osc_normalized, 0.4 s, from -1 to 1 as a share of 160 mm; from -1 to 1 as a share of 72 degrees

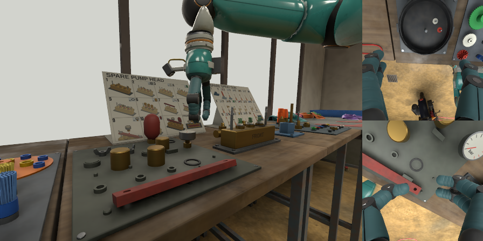R 425 -279 92, 1 -1 -100, 64 -77 1, 42, tips 0 -30 130, 12 29 131, -12 29 131. L 400 484 192, 0 0 -100, 0 -100 0, 126, tips 0 75 145, 12 -74 147, -12 -74 147. Base. Head -34 6. Camera 162 -52 128, 82 -56 -10, -57 -82 0

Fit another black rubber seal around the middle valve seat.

[-0.010, 0.094, -0.264, 0.001, -0.003, -0.045, 0.34, 0.000, 0.000, 0.000, 0.000, 0.000, 0.000, 0.000, 0.000, 0.000, 0.000, 0.000, 0.000, 0.000, 0.000, 0.000, -1.00, 0.000, 0.000, 0.000, 0.000, 0.000, 0.000, 0.000, 0.000, 0.000, 0.000, 0.000, 0.000, 0.000, 0.000]
